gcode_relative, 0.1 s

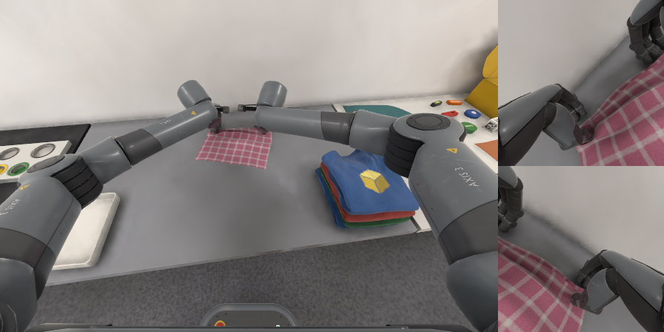R 738 -58 797, 0 -2 -100, 100 -7 0, 21, tips 17 28 124, 25 66 125, 6 65 125, -14 65 121. L 741 130 797, 1 0 -100, -100 8 -1, 23, tips 17 -26 123, 25 -66 124, 6 -66 124, -14 -65 121. Base. Head 0 50. Camera 127 0 1296, 64 0 -77, 0 -100 0

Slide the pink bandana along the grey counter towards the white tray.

T1 G91 G1 X1.2 Y-0.3 Z-0.2 A0.0 B0.0 C0.0 S27.7
T1 M100 (thumb) 0.0 -1.6 -0.1
T1 M100 (index) 0.2 1.1 -0.1
T1 M100 (middle) 0.0 1.5 0.1
T1 M100 (ring) -0.1 1.6 0.0
T2 G91 G1 X1.3 Y0.1 Z-0.1 A0.0 B0.0 C0.0 S35.2
T2 M100 (thumb) -0.1 2.8 -0.2
T2 M100 (index) -0.2 -2.2 0.0
T2 M100 (middle) 0.0 -1.8 0.1
T2 M100 (ring) -0.6 -2.4 0.0
